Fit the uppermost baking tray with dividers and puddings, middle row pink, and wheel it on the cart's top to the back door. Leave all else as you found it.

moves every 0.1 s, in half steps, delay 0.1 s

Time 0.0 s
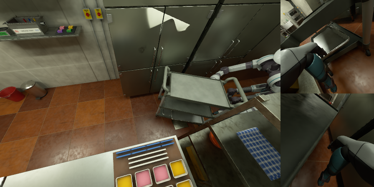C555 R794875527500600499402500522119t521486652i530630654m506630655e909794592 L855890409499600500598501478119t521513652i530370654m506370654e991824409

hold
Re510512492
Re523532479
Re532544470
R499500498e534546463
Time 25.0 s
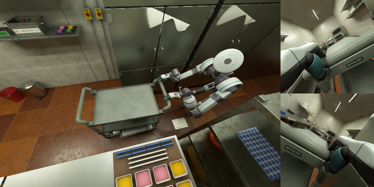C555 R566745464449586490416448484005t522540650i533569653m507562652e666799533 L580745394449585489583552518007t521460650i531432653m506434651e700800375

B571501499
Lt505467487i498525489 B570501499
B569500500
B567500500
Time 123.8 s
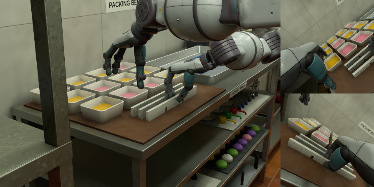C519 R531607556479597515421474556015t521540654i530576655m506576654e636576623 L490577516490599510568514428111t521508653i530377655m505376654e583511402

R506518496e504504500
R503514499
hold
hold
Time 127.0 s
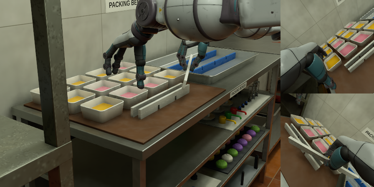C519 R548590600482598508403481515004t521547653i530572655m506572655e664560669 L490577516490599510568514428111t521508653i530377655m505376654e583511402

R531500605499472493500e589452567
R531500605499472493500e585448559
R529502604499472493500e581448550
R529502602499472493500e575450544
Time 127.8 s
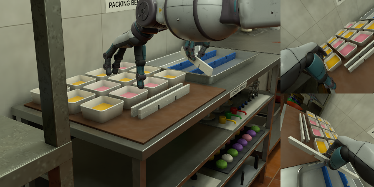C519 R562589644488599502404489473004t521547653i530572655m506572655e698539692 L490577516490599510568514428111t521508653i530377655m505376654e583511402

R527500603501472494500
R529502602501472494500
R529502602501472494500
R529500602501472494500
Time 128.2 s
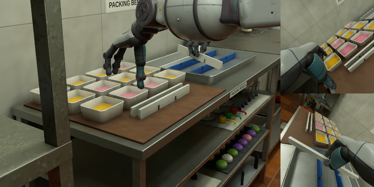C519 R568590667492600501412493453004t521547653i530571655m506572655e705534695 L490577516490599510568514428111t521508653i530377655m505376654e583511402

R530500601501472494500
R528500602501472494500e488492501
R528502602501472492500e478490499
R528500600501472492500e469490497
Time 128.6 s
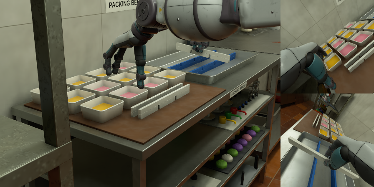C519 R574589686494600499422495438004t521547653i530571655m506572655e706533695 L490577516490599510568514428111t521508653i530377655m505376654e583511402

R528500602501472492500e460490496
R529500602503472493500e452488494
R523502578502478495500e459490495
R510496537
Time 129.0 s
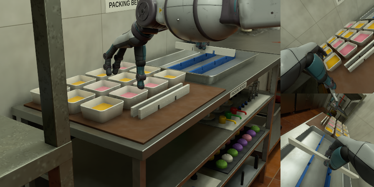C519 R580590708499600499437498422004t521547653i530571655m506572655e698531695 L490577516490599510568514428111t521508653i530377655m505376654e583511402

hold
hold
hold
R500502500
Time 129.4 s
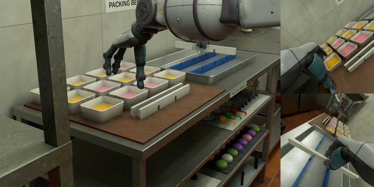C519 R582589713500600500440500420004t521547653i530571655m506572655e696530694 L490577515490599510568514428111t521508653i530377655m505376654e583511402

hold
hold
hold
R500524500503500497500
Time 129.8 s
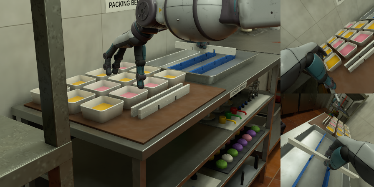C519 R582590713500600500440500420004t521547653i530571655m506572655e696530694 L490577516490599510568514428111t521508653i530377655m505376654e583511402

R500550500507500494500
R498564499505502493500
R497554501
R499534502503500499500
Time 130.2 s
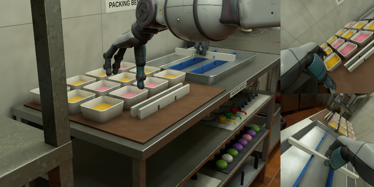C519 R582600713504600503440505420004t521547653i530571655m506572655e694534693 L490577516490599510568514428111t521508653i530377655m505376654e583511402

hold
hold
hold
hold
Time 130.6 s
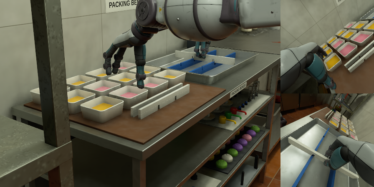C519 R582603713504600504440505420004t521547653i530571655m506572655e693535692 L490577516490599510568514428111t521508653i530377655m505376654e583511402

hold
R501508498
R502516496
R502518496
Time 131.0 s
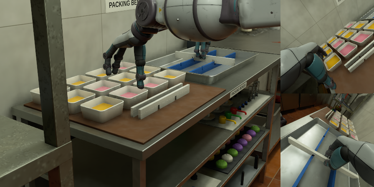C519 R582604713504600504440506420004t521547653i530571655m506572655e693536692 L489577516490599510568514428111t521508653i530377655m505376654e583511402

R500516500
R500516500
R500518500e496502498
R498518499e495500498
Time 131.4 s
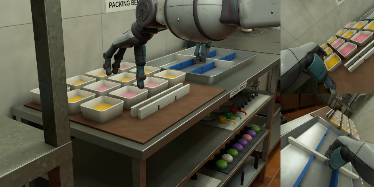C519 R582608713504600504440506420004t521547653i530571655m506572655e693537692 L490577516490599510568514428111t521508653i530377655m505376654e583511402

R498516499
R501510498
hold
hold
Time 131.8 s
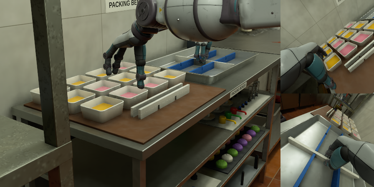C519 R582610713504600504440505420004t521547653i530571655m506572654e692538691 L490577515490599510568514428111t521508653i530377655m505376654e583511402

hold
R500500500
hold
hold
hold
R500500500
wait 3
Rt502514495i499488495m501494497
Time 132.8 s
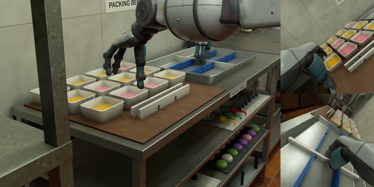C519 R582610713504600504440506420004t521547653i530571655m506572655e693538691 L490577516490599510568514428111t521508653i530377655m505376654e583511402

Rt500504499i500497499m500498499
Rt500499500i500501500m500501500
hold
Rt500499500i500501500m500501500
Rm500501500
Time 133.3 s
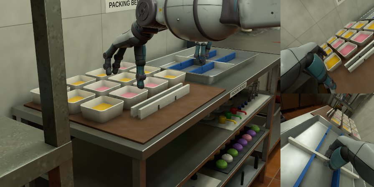C519 R582610713504600504440506420008t521545653i530573655m506573655e693538691 L490577516490599510568514428111t521508653i530377655m505376654e583511402

Rt500497500i500503500m500503500
Rt500496500i500504500m500504500
Ri500503500m500502500
Ri500501500
R498492499
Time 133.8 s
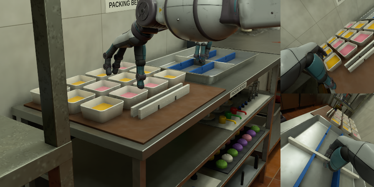C519 R582610713504600504440506420016t521541653i530577655m506577655e693538691 L490577516490599510568514428111t521508653i530377655m505376654e583511402

R496458494500502500500t501499500
R494430484500506500500
R487432466501512503500
R481454444500518504500e530484511
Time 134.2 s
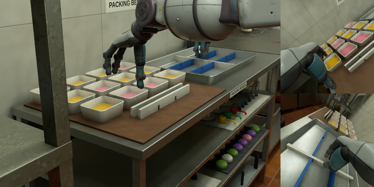C519 R580600711504600504437506422016t521540653i530577655m506577655e694535693 L489577516490599510568514428111t521508653i530377655m505376654e583511402

R472472424498522505500e531492509
R465482415499526508500e528500506
R463496405499530508500e523506501
R461498400499532508500e519504502
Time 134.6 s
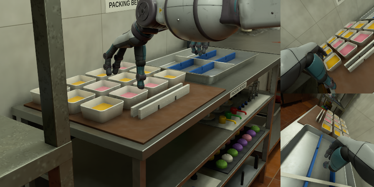C519 R574595694500600504424503435017t521540653i530577655m506577655e700533694 L490577516490599510568514428111t521508653i530377655m505376654e583511402

R462500396499532508500e509504500
R462504396498532510500e501508498
R460498397498532510500e493506497
R460502397498532510500e481510494
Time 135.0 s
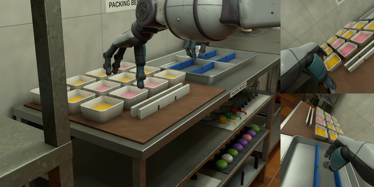C519 R566594672496600503411498455017t521540653i530577655m506577655e702533694 L490577515490599510568514428111t521508653i530377655m505376654e583511402

R460502397500532511500
R460500397500532509500
R461502395499532508500
R460500397499532508500
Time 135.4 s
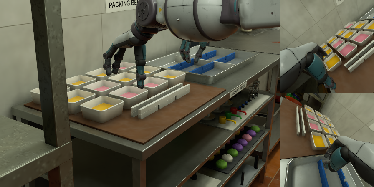C519 R557594649491600504403492478017t521540653i530577655m506577655e696537692 L490577516490599510568514428111t521508653i530377655m505376654e583511402

R459500399500532509500
R460500397500534509500e431550459
R460500397500534509500e423550451
R460500397500532509500e418552442
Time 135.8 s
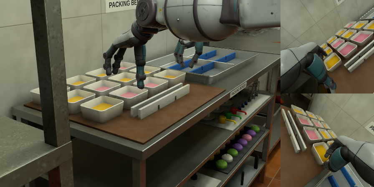C519 R548594627486599505401486503017t521540653i530577655m506577655e683547685 L490577516490599510568514428111t521508653i530377655m505376654e583511402

R459502395500532509500e413552434
R461502395501532507500e409550423
R460502397501532507500e409544414
R460502397501532507500e407538407
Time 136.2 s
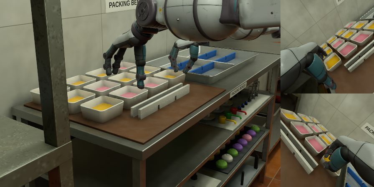C519 R540594605482598508405481526017t521540653i530577655m506577655e665558671 L490577516490599510568514428111t521508653i530377655m505376654e583511402

R461504395501532507500e408534401
R461506395501530507500e413530394
R460508397502528505500e419524390
R462516398502522505500e427518392
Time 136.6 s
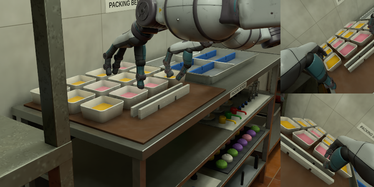C519 R532595585480597511414477545017t521540653i530577655m506577655e646565650 L490577516490599510568514428111t521508653i530377655m505376654e583511402

R463528401501516503500e440516397
R466530413501510503500e448498418
R480520450e468490458
R493506486
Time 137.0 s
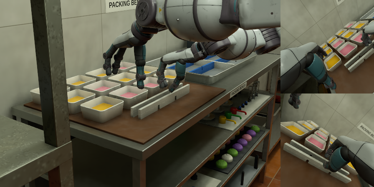C519 R523600562479597515421474556017t521540653i530577655m506577655e632568629 L489577515490599510568514428111t521508653i530377655m505376654e583511402

hold
hold
hold
hold
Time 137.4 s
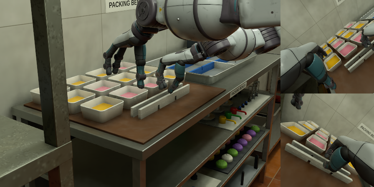C519 R523600562478597515421474556017t521540653i530577655m506577655e631567627 L490577516490599510568514428111t521508653i530377655m505376654e583511402

R499502497
hold
hold
R502502501
